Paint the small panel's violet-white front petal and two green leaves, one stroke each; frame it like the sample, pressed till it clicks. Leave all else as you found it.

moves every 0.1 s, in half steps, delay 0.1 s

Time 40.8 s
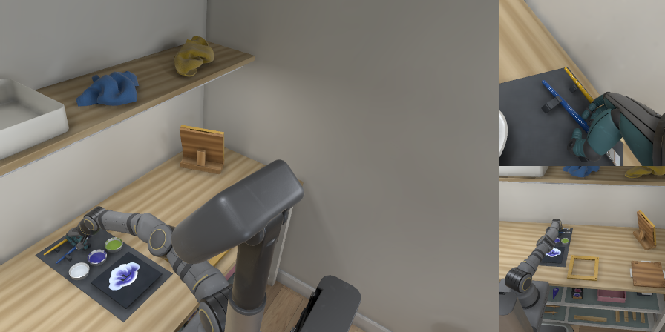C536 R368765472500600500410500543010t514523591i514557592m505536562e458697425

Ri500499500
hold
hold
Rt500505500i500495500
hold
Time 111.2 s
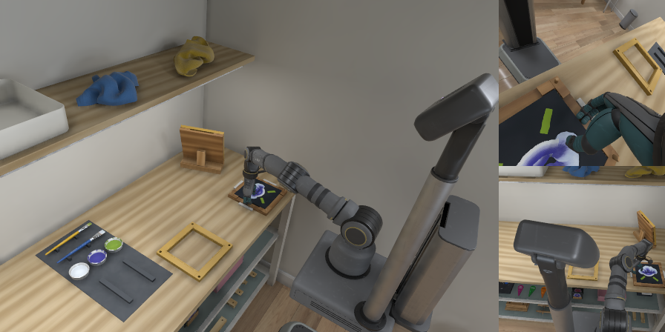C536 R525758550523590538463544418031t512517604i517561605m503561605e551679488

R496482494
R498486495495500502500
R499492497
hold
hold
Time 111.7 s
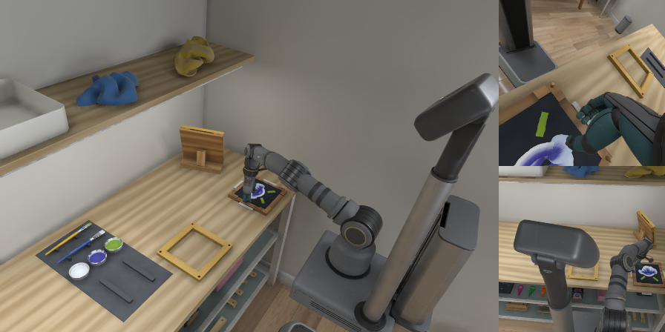C536 R524755549521591535462540417031t512517604i517561605m503561605e551678488

R497494496500502500500t500497500i500503500m500503500
R493488488501506503500t500491500i500509500m500509500
R482482469500514504500
R473478447499524506500
R457478419497534510500e481434439
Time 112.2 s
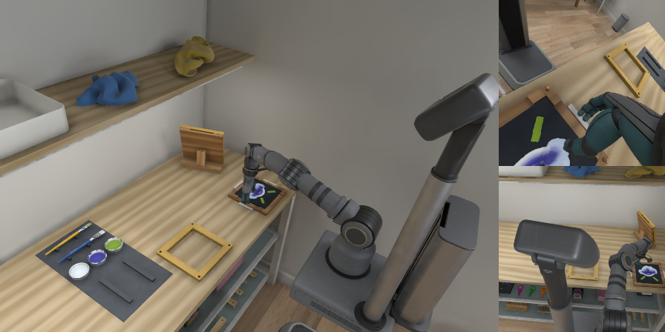C536 R522753546521592534458540418046t512510604i517569605m503569605e550676486

R447478399498544513500
R439480383497550514500
R435482377497552514500
R434484375497554514500
R434484375497554514500
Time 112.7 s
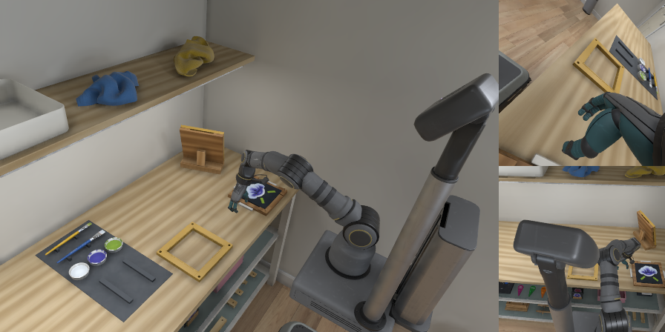C536 R511749524522594526431534436049t512509604i517570605m503570605e547661471

R434486375497556516500
R434484375497554516500
R434486375497554516500
R434484375497554516500
R436486375497554516500
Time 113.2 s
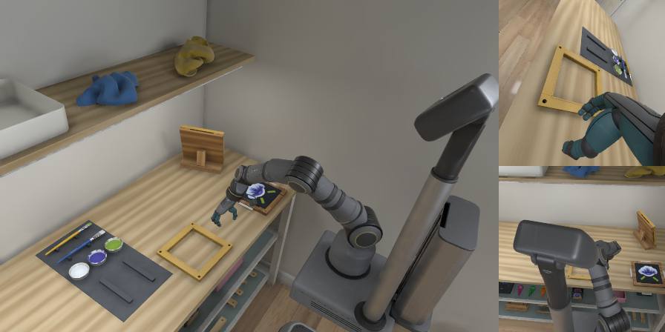C536 R497746497520597515408524468049t512509604i517570605m503570605e549650452

R440486377497556516500
R451490385497558516500
R468496397497562516500
R495506415498566519500
R517514433497570521500
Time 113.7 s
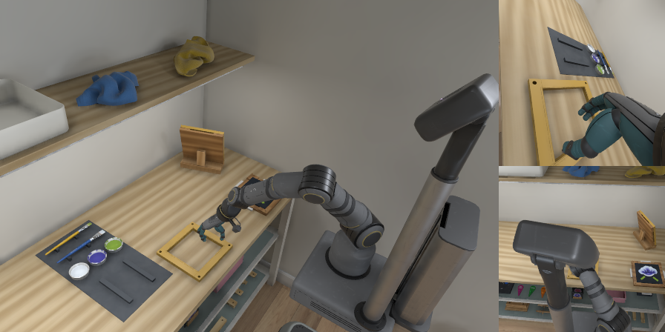C536 R487744472513599506401512508049t512509604i517570605m503570605e554645436

R532526453497568521500
R536536471497562516500
R523542489498548513500
R509540500500534509500
R495532506499520506500
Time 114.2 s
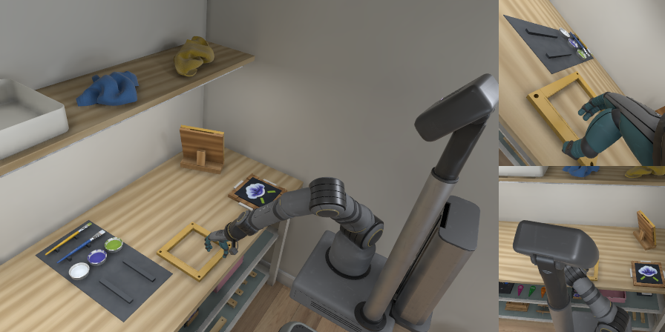C536 R492751464502600500413501549049t512509604i517570605m503570605e559645424

R489526508
R491516509
hold
hold
hold
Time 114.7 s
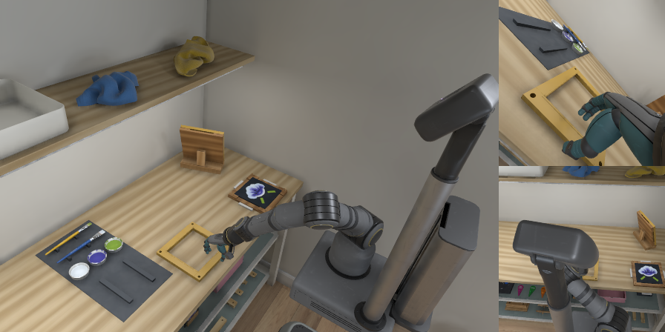C536 R491755465500600500416500555049t512509604i517570605m503570605e555651418

hold
hold
hold
R501498503
hold
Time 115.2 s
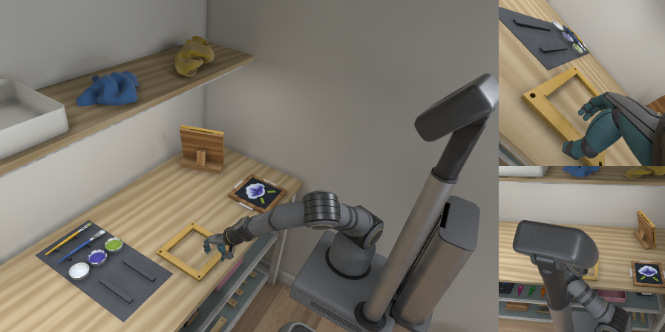C536 R491755465500600500416500555049t512509604i517570605m503570605e555651418

hold
R498504504
R496512503
R495522502
R496528500
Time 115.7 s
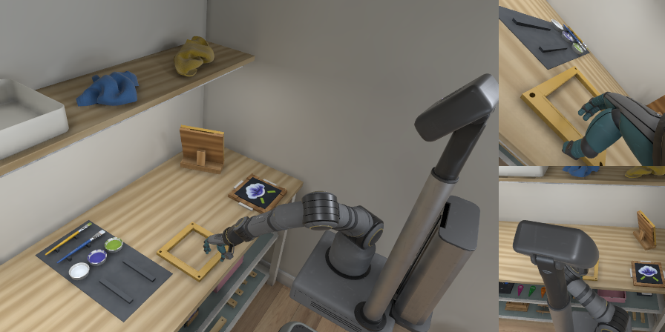C536 R490756465500600500416500555049t512509604i517570605m503570605e555652418

R497528501
R499526502
R501520503
R501514503
R501508503
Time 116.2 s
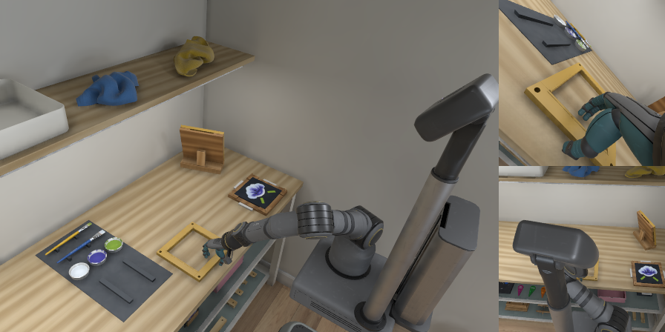C536 R490762465500600500416500555049t512509604i517570605m503570605e552658415

hold
hold
R500500500
hold
hold
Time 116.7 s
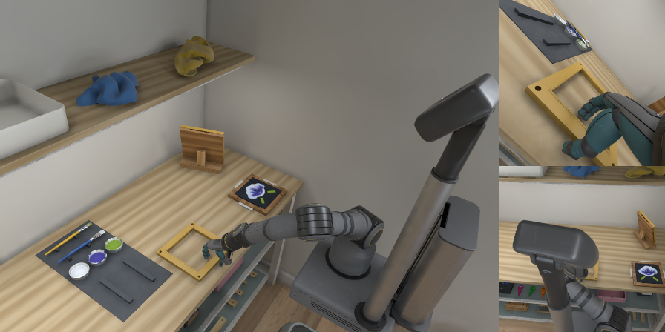C536 R490762465500600500416500555049t512509604i517570605m503570605e552659415

hold
Rt502509500i500494500m500494500
Rt503522501i501487501m500487501
Rt502523500m500486501
Rt502521499i501487500m500486499
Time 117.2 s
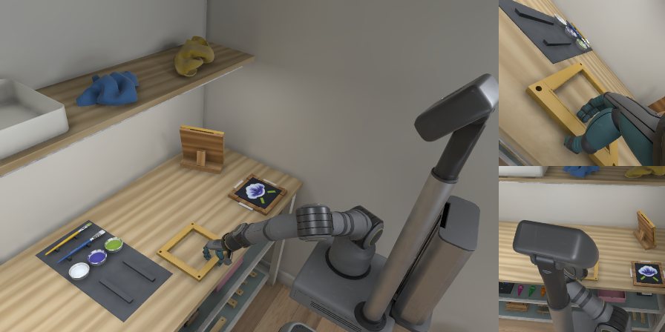C536 R490762465500600500416500555030t514520605i518562606m503563606e552659415

Rt502520496i500485498m500485497
Rt503529491i499485498m501483496
R501500503t503533488i499483497m501483495
Rt501533488i498482495m501482493
Rt500534487
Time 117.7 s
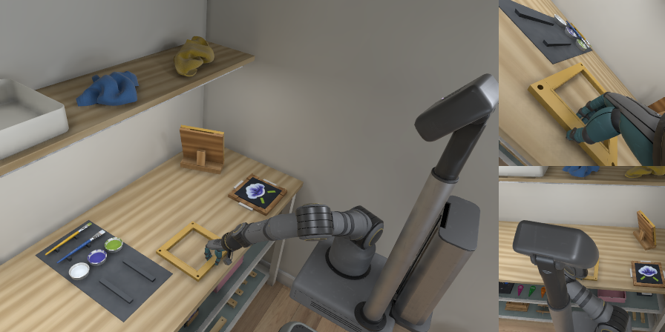C536 R490762465500600500416500554020t515525607i519558608m503557608e552659415

Rt498534486i498481494
Rt498535486
hold
hold
R500496500
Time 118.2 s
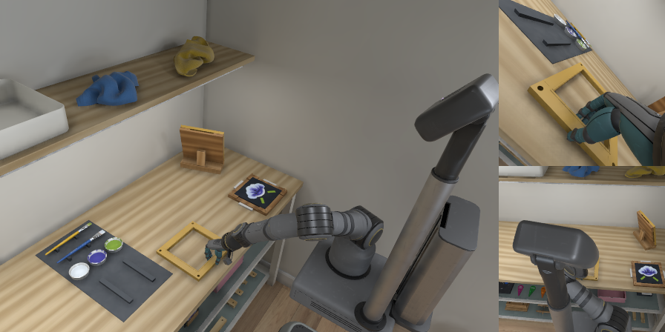C536 R490762465500600500416500555020t513525607i519557607m502557608e552659415

R501490503e505498494
R505478509e509490495
R512468517501498503500e513480500
R523456531503498504500e516472503
R535450548505496504500e518472504
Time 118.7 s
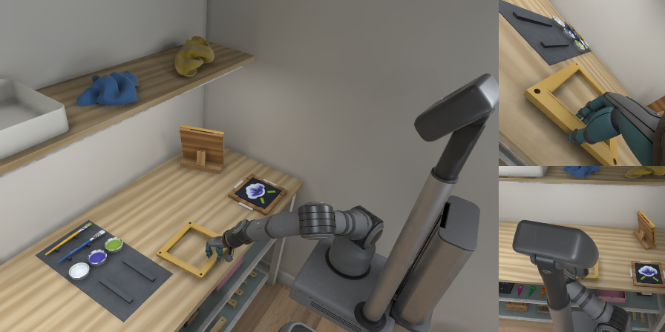C536 R491759466500600500416500554020t511525607i519557607m502558608e553658415

R546446565505496504500e516478503
R555450578505496504500e511484505
R563456586504498506500e501490512
R569466591503498504500e490498520
R574478594503498504500
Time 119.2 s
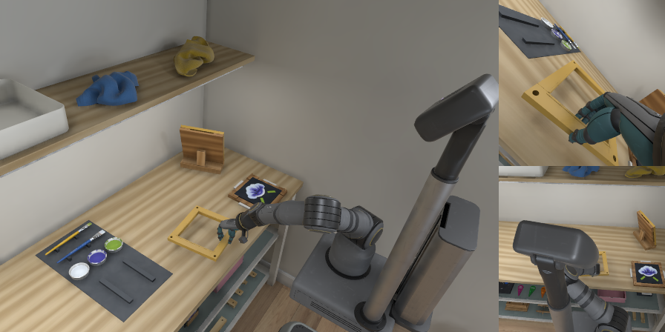C536 R501749481496600503415495552020t510525607i519556607m503558608e556653416

R579488594
R573494587e467512544
R564498578e468514547
R551498560e474514539
R535500542
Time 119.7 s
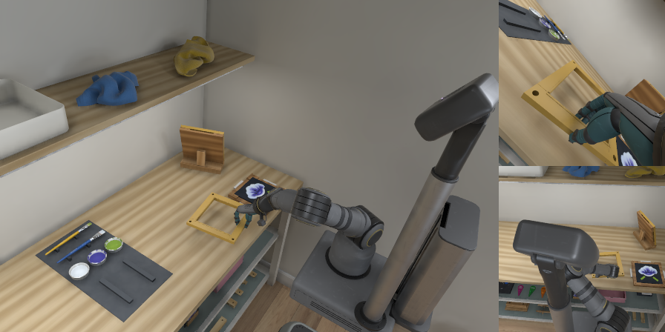C536 R515747499495600503414494551020t509525607i519556607m503558608e550654424

R520498523
hold
hold
hold
hold
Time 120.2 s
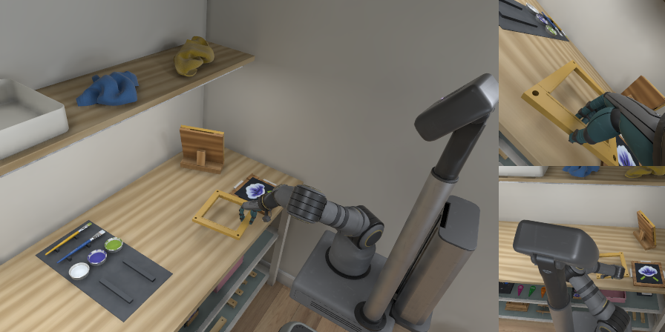C536 R518747503496600504414494551020t509525607i519556607m503558608e548655427

R505500509
R512500517500502500500
R522500533499504502500
R529500545499506502500
R543500563499506502500e478516549
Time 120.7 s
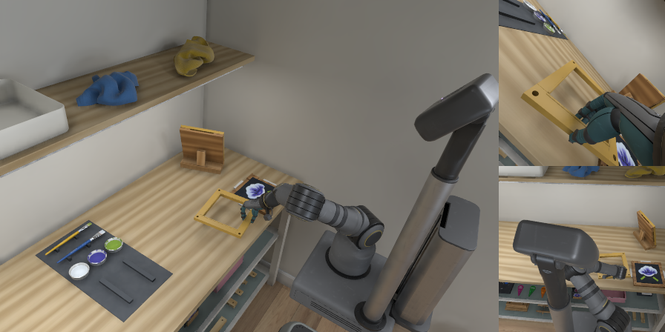C536 R520747506495600503415494553020t509525606i519556607m503558608e547655429

R553502575500508500500e477520562
R561502585500508500500e477524575
R564502591500510500500e481522584
R565502596499510502500e487524591
R566502597499510502500e493524592
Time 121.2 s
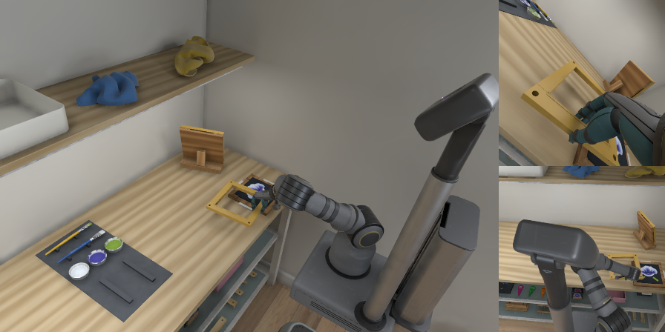C536 R531748522496600503418495557020t509525606i519556607m503558608e543659443

R565502594499510502500e499526593
R564504589500508500500e504526589
R559506584500508500500e508526584
R554508577e512528579
R545512567500504500500
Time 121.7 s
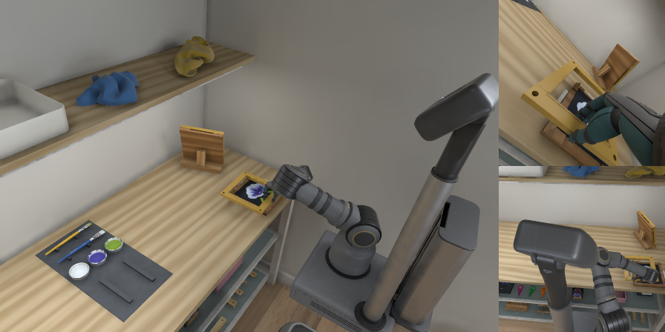C536 R544749541496600502422495562020t509525606i519556607m503558608e542664462

R537514556
R528516543
R522514533
R515512520
R509508513
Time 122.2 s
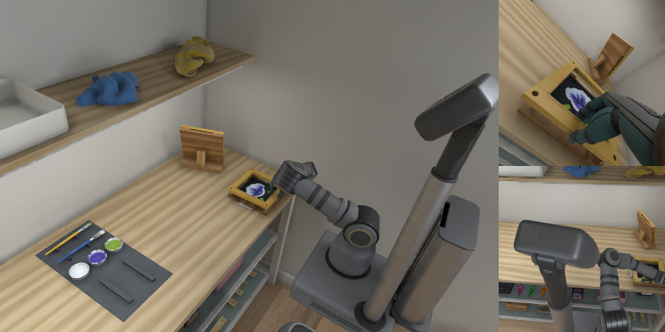C536 R551752551496600502423495563020t509525606i519556607m503558608e545669474

R504504506
hold
hold
hold
hold
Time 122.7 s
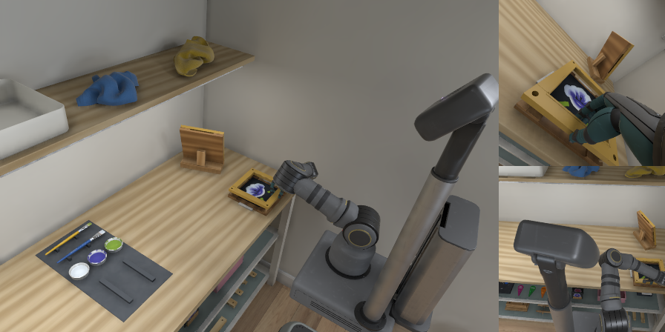C536 R551753552496600502423495563020t509525606i519556607m503558608e545670476

R500500500
R500502500501502503500
R500504500
R500508500
R498512499500502500500
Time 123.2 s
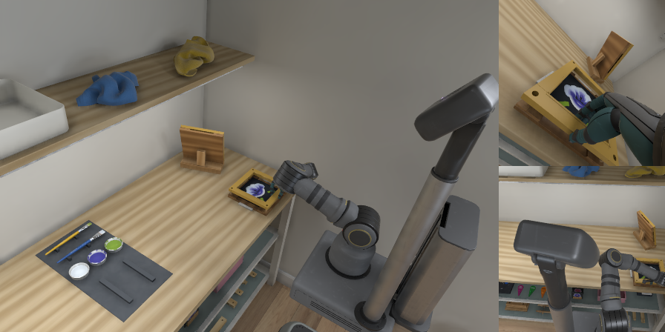C536 R551753552495600503423494564020t509525606i519556607m503558608e545671476

R498516499
R498518499
R500514500
R502510501
hold
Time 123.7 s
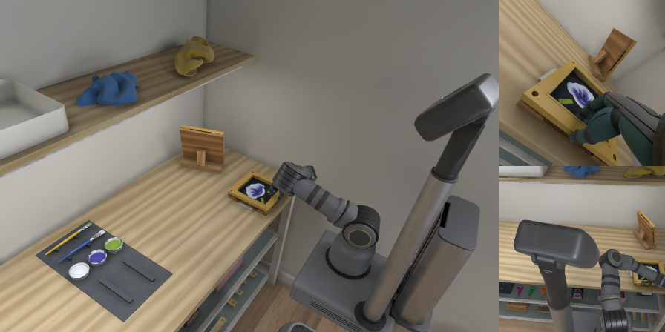C536 R551757552495600502424495564020t509525606i519556607m503558608e545672476

hold
R500500500
hold
hold
hold
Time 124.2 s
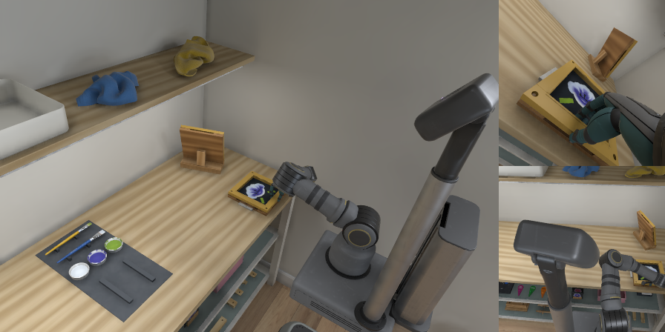C536 R551757552495600502424495564020t509525606i519556607m503558608e545672477

hold
R500500500
hold
hold
Rt500511497i499486496
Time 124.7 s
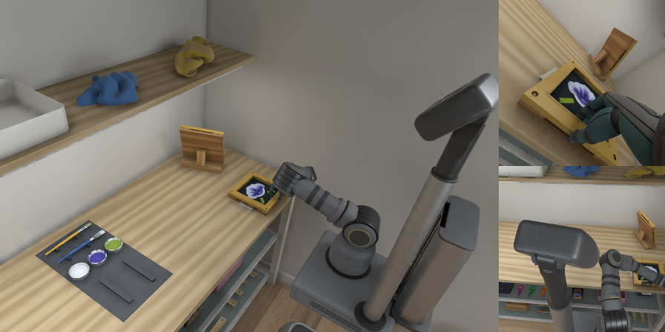C536 R551757552495600502424495564020t509525606i519556607m503558608e545672477

Rt499496500i500504499m501493496
Rt500473498i501531495m500517497
Rt503455488i502550487m500539493
Rt503452483i499549483m500552485
hold
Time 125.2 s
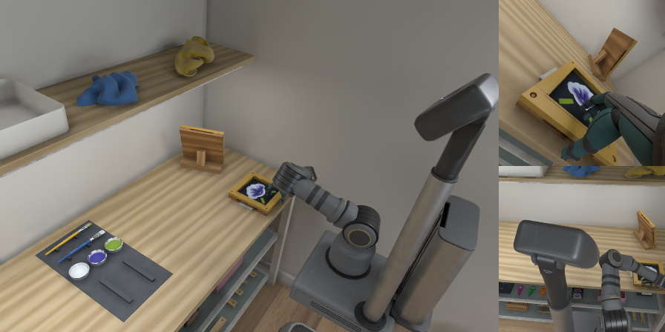C536 R551757552495600503424495564078t510494604i520590602m503580605e545672477

R500500500t502484490m501521489
Rm501508495
Rt501497496
Ri504506496m500497506
Ri504508494m500500504
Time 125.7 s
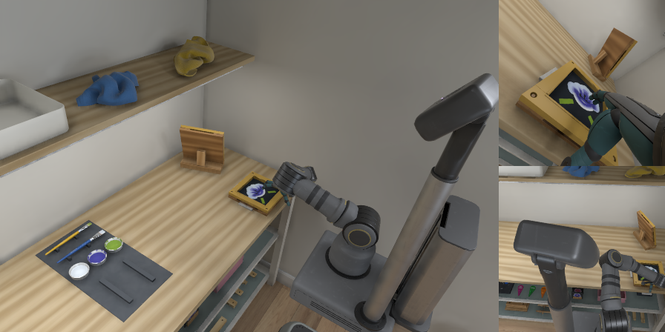C536 R551757552495600503424495564081t513469590i518610590m504610591e545672477

Ri504508494m500501503
Ri502506494m500506499
Rm500506498
Ri500502498m500506498
Rm500506498
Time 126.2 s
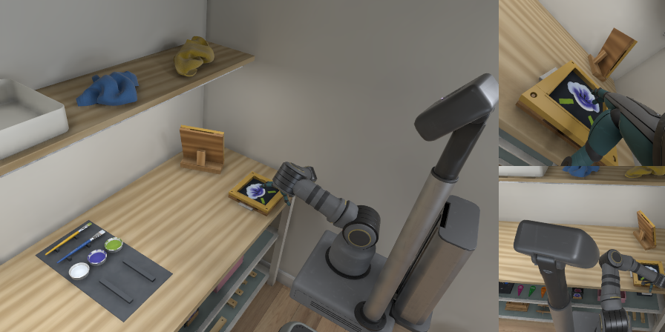C536 R551757552495600503424495564081t513469588i523620581m504615594e545672477

Rm500506497
Rm500506497
Rm500506496
Rm500506496
Rm500505496
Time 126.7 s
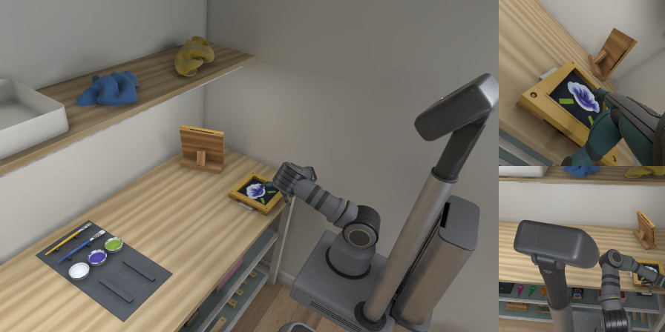C536 R551757552495600503424495564081t513469588i522620581m504625589e545672477

hold
hold
R496494503500498500500e495506496
R492490507498496499500e498504499
R476488517497492496500
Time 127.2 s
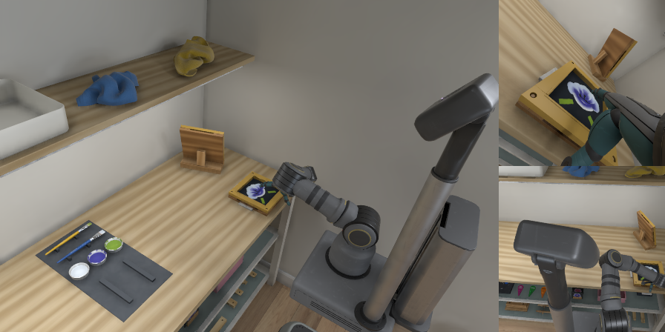C536 R551757552495600503423495564081t513469588i522620581m504628586e545673476

R460488527498486495500
R440496542496480494500
R429504550497476492500
R433514547495478493500
R444520537496480494500e509538527
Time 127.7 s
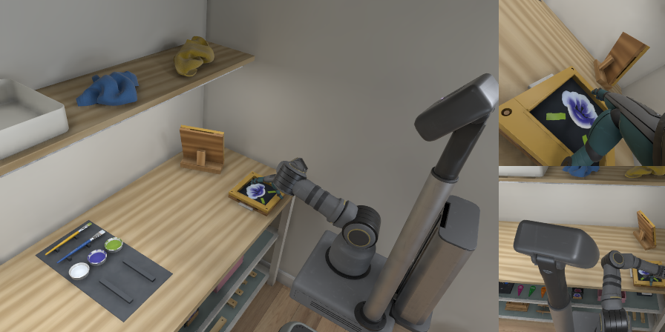C536 R541756559500600500416500554081t513469588i522620581m504628586e546675479

R464524525e507534521
R480526513e503530512
R493526505500498500500
R497524501
R500524500t500500501
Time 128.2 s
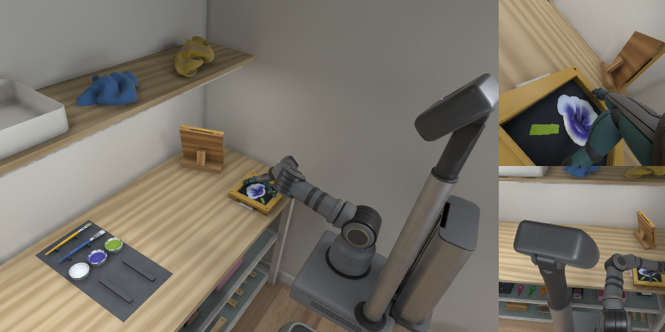C536 R535760563502600499412502548081t513469588i522620581m504630584e547681483

R498528499m500497503
R500528500m500495505
R500530500m500493508
Rm501491510
Rm501488513
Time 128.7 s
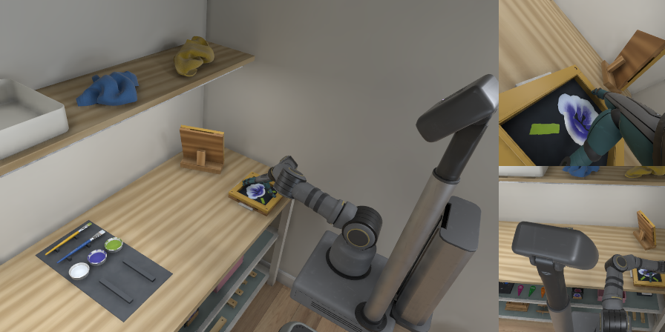C536 R535761563503600499412503548081t513468588i522620581m504631583e547682484

hold
hold
R499526497m499497504
R501520498m498495505
R502506496m498493507
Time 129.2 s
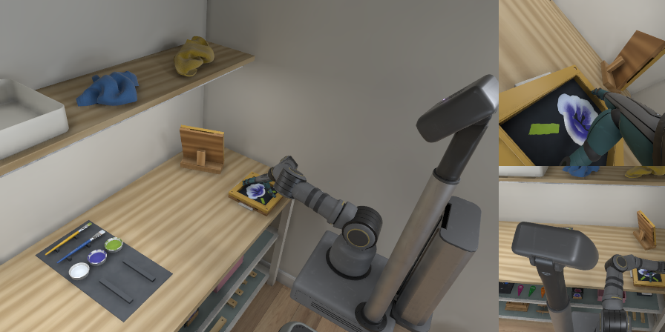C536 R535761563503600499412503548081t514468588i522620581m504631583e547682484

R504490497m498492508
R510466494m498489510
R516442490m500489511
R526420484m502503497
R530408479m502507493e497446474
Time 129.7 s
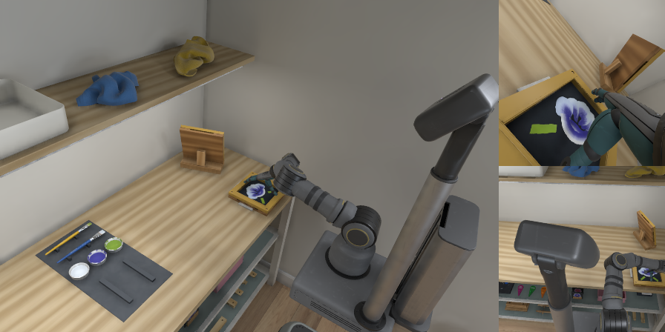C536 R536755562502600499412502548081t513469589i522620581m502621593e547679482

R533412478m501507493e498450472
R532420480500500500500
R525440485
R516456490
R509476495
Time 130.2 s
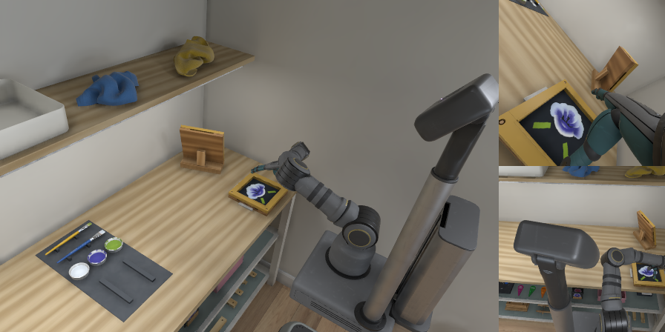C536 R542739558502600499412502548081t513469589i522620581m504629585e547668477

R504490497
hold
hold
hold
hold
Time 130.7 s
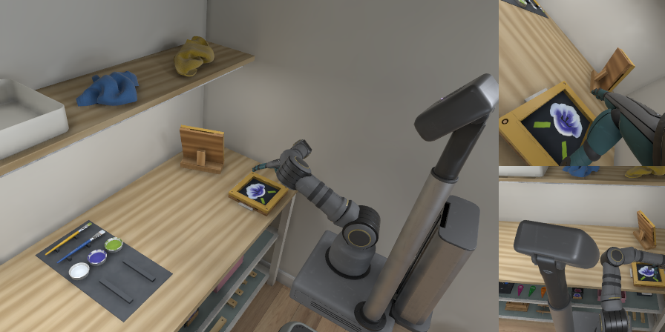C536 R543737558502600499412502548081t513469589i522620581m504629585e547667476

hold
hold
hold
hold
hold
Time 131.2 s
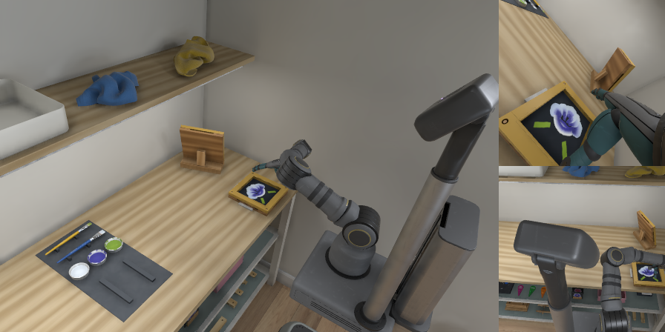C536 R543737558502600499412502548081t513469589i522620581m504629585e547667476

hold
hold
hold
hold
hold
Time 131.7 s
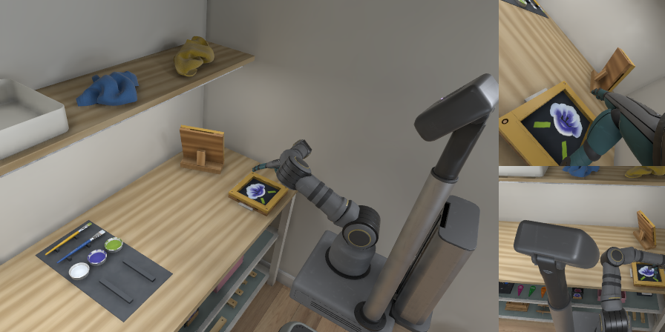C536 R543737558502600499412502548081t513469589i522620581m504629585e547667476

hold
hold
hold
hold
hold
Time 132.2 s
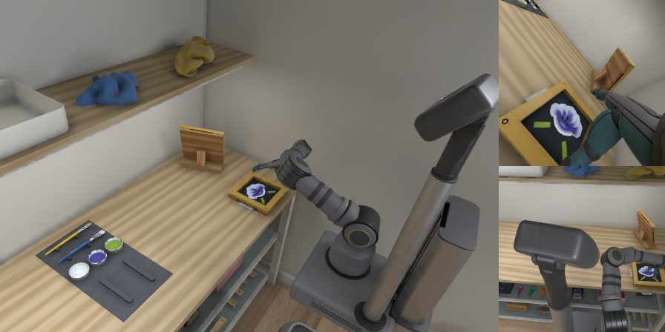C536 R543737558502600499412502548081t513469589i522620581m504629585e547667476

done
